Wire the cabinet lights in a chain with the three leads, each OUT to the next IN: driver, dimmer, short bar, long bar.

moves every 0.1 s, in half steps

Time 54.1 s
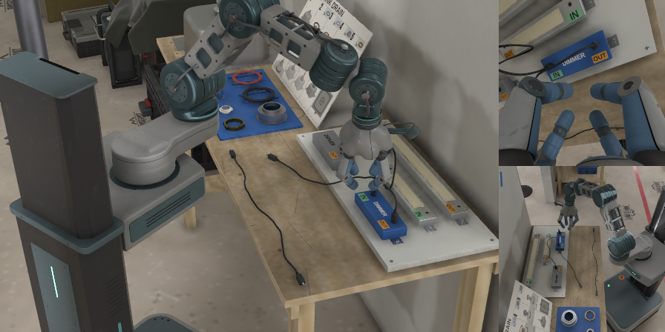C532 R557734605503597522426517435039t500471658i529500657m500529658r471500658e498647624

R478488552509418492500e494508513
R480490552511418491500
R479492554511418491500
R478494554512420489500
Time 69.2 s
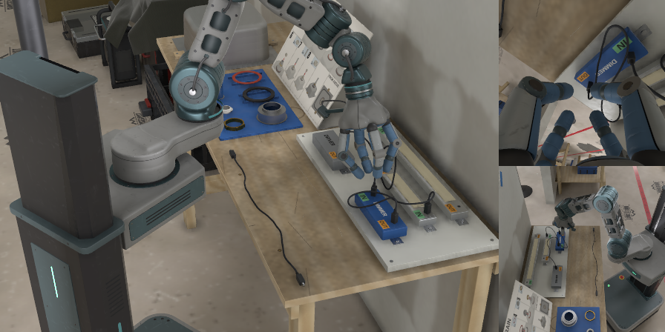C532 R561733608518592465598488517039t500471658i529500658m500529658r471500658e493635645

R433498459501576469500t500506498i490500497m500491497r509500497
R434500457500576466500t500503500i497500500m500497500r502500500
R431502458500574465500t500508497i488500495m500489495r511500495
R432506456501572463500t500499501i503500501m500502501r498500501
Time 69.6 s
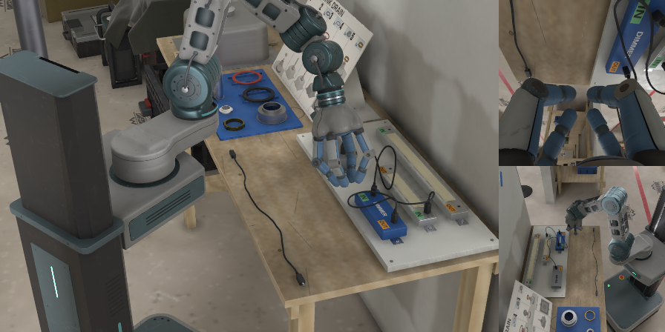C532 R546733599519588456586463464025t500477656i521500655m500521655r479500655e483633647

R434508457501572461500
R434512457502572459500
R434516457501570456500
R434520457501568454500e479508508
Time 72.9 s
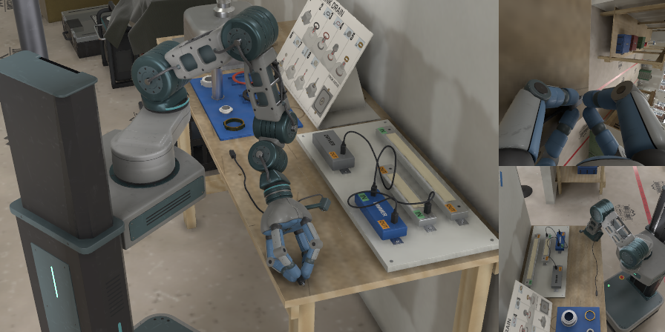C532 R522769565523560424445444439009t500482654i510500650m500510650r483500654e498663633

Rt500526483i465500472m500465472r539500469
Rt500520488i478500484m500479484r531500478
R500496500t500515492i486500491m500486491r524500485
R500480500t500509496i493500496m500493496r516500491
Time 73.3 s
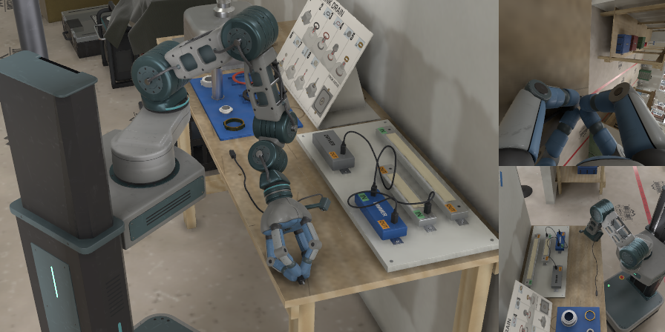C532 R521768565523560424445444439008t500482654i509500650m500509650r483500654e498663633

R501460502
R506436508504500499500t500510495
R510418516511502497500
R519402529520502496500t500513493i489500493m500489493r519500488
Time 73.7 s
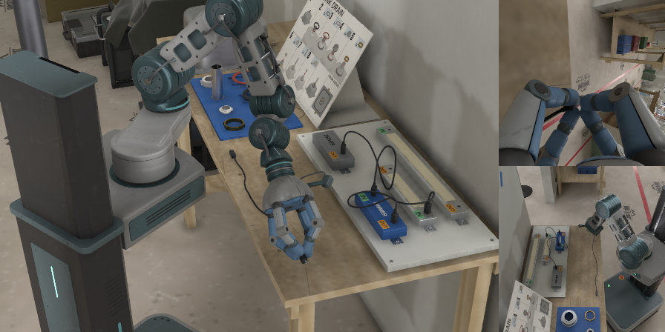C532 R523753567524564427443448436009t500482654i510500650m500510650r483500654e490651637

R529396544529502494500t500516491i484500489m500485489r524500484
R537402557535504494500t500519489i480500486m500480486r529500480
R542414563537504494500t500522487i476500482m500476482r533500476
R547430566539504495500t500525484i473500478m500473478r536500471
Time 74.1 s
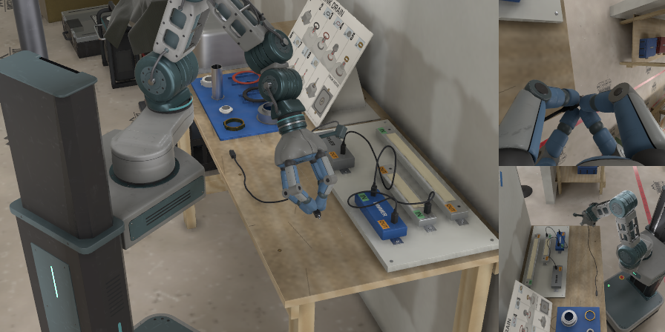C532 R531734580526579444440468427007t500482654i509500650m500508650r484500654e473636647

R548442569539504495500t500527481i470500473m500470473r540500466
R550452571539506497500
R550460571540506498500
R549470573540506499500
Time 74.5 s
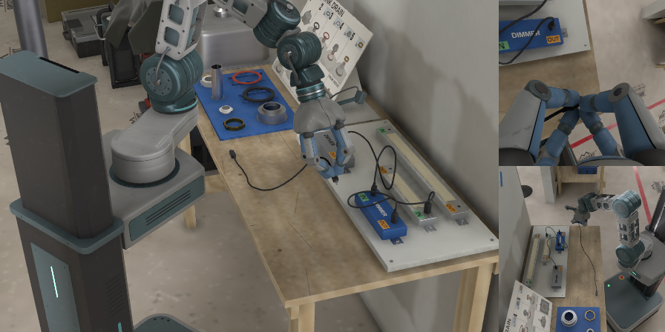C532 R541724596526591467436491423006t500483654i508500650m500508649r484500654e469633650

R550476571540508499500
R551482574540508499500
R551488574539508501500
R551494574539508503500
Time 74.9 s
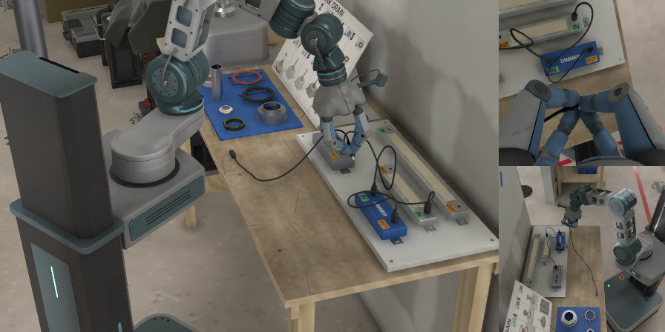C532 R552721613524597492432511428006t500483654i508500650m500508649r484500654e474633648

R552500572541508504500
R552506572541508504500
R550512571541508504500
R550518571540508506500
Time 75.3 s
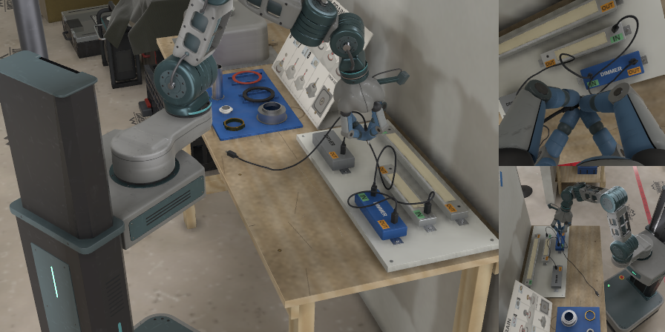C532 R562722629521596518427528437006t500483654i508500650m500508649r484500654e484636642

R548524571539508508500
R548532569539508508500e573540457
R548540569539506508500e576544456
R544554568539506510500e580548455
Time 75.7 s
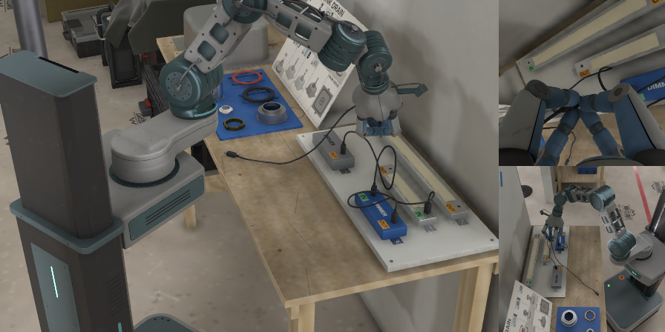C532 R572729644517589542423538449006t500483654i508500650m500508649r484500654e499643633

R543566559538508512500
R536576548534506510500
R526578537527504508500
R516570522518504503500
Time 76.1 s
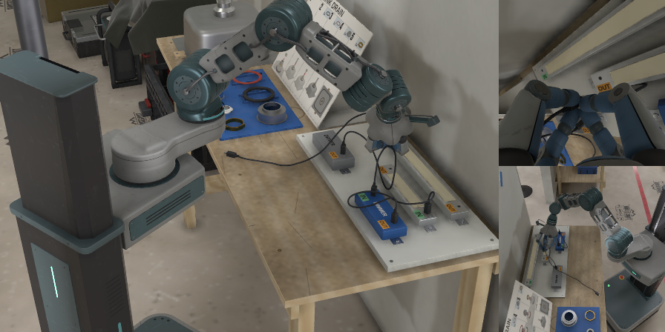C532 R579745654512580559418541461006t500483654i508500650m500508649r484500654e515655625

R507556512
R501532504
R499512502
Rt500522486i475500480m500475480r535499473
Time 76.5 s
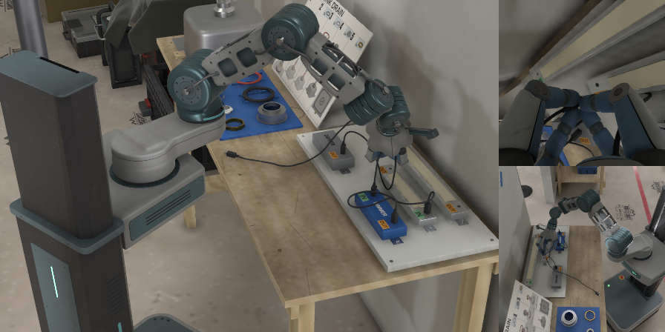C532 R579750655513578561418543462006t500483654i508500650m500508649r484500654e519659624

Rt500517490i481500486m500482487r528499480
R501502498t500512494i488500492m500488492r522499486
R505512497498500501500t500509496i493500496m500493496r516499491
R510522495497500503500r517499490
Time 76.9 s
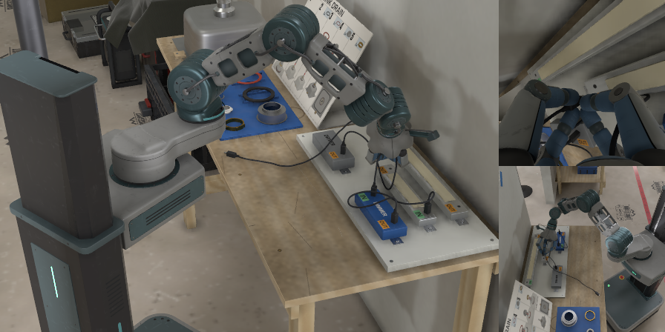C532 R580752655512579560418542462009t500481654i510500651m500509650r483500654e519660623

R509528497i492500495r517498490
R505530497t500512494i490500494m500490494r519500489
R502524499498500499500
R501520498
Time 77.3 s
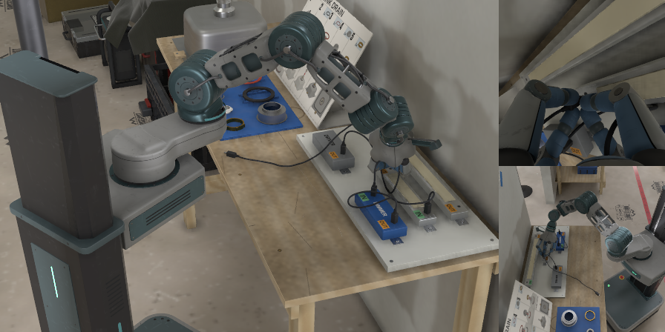C532 R581758654512580559417541461009t500481655i510500651m500510651r483500654e522663623

R500516500
R500514500498500499500
R500510500486500504500
R499508502473500507500t500516492i485500491m500485491r524500486
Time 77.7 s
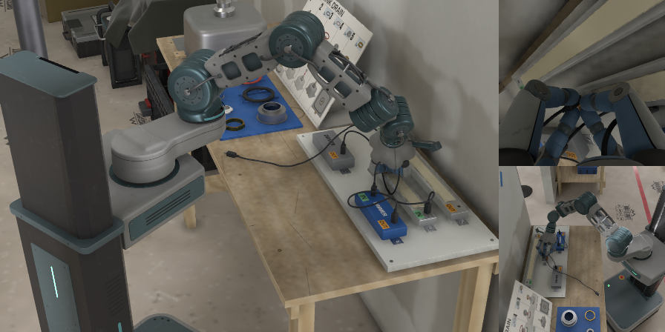C532 R581760654510584554417537458009t500481655i510500651m500509650r483500654e522664624

R501506504466500509500t500519490i480500487m500481487r528500482e484486560
R499506502464500510500t500523487i476500483m500477483r532500477
R500508500462500509500t500526484i473500478m500473478r537500472
R499508502464500508500t500528481i469500473m500469474r540500467
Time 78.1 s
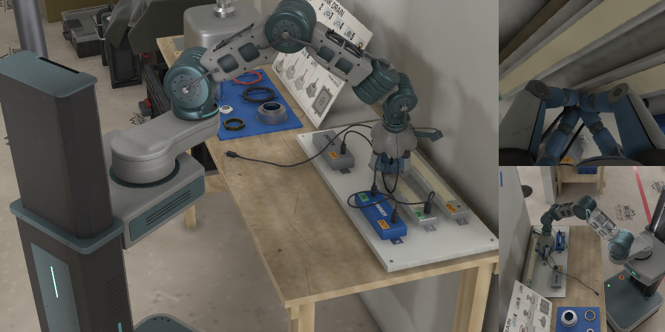C532 R581761654504595531415520451007t500482654i508500651m500508650r484500654e520661636

R499508504477500506500t500530480i468500471m500468472r541500465
R500516500
R501522498
R501524498
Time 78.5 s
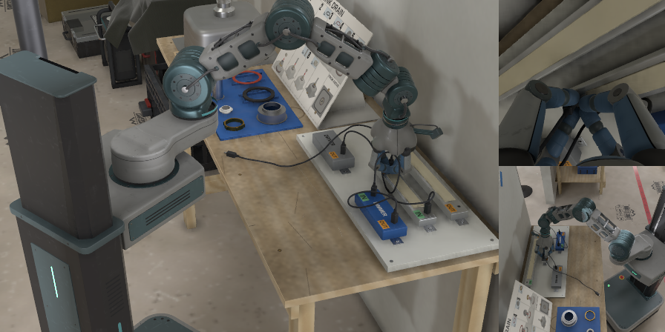C532 R581762654503597525415516449007t500482654i508500650m500508650r485500654e520661641

R500522500498500501500
hold
hold
hold
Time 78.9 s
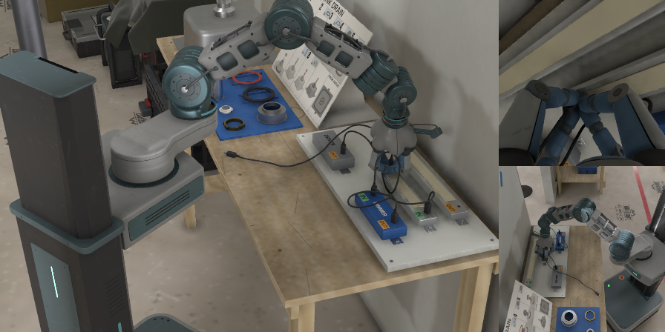C532 R581762654504597524416516449007t500482654i508500650m500508650r485500654e519661641

hold
hold
hold
hold
hold
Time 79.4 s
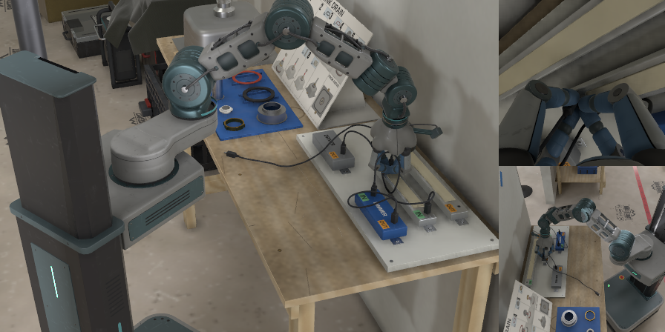C532 R581762654504597524416516449007t500482654i507500649m500508650r485500654e519661641

hold
hold
hold
hold
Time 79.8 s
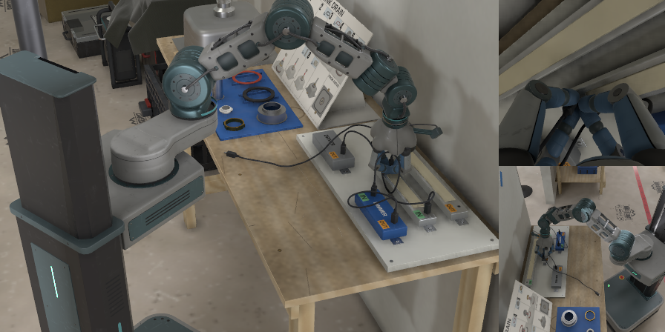C532 R581762654504597524416516449007t500482654i507500649m500508650r485500654e519661641

hold
hold
hold
hold
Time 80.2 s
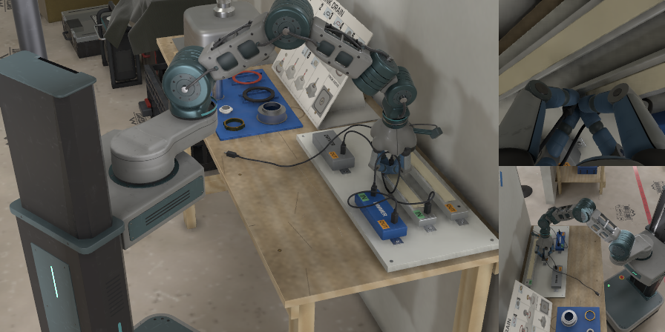C532 R581762654504597524416516449007t500482654i507500649m500508650r485500654e519661641

hold
hold
hold
hold
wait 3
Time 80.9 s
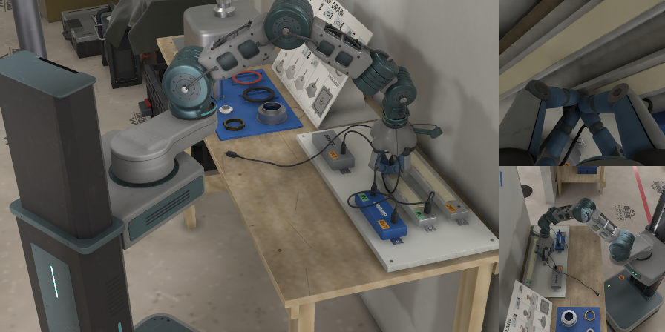C532 R581762654504597524416516449007t500482654i507500649m500508650r485500654e519661641

R499512498
R499506498
R499500498
R499496498
